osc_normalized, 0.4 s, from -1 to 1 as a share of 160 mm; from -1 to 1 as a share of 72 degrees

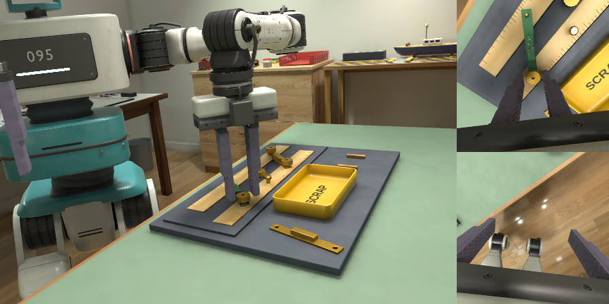R 484 -67 170, 0 0 -100, 0 -100 0, 128. L 434 308 49, 0 0 -100, 1 100 0, 32. Base. Camera 1011 135 307, -92 25 -30, 29 95 -10

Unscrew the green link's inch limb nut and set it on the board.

[0.000, 0.000, 0.000, 0.000, 0.000, 0.000, -1.00, 0.000, 0.000, -0.014, -0.001, -0.001, -0.188, 1.00, 0.000, 0.000, 0.000]
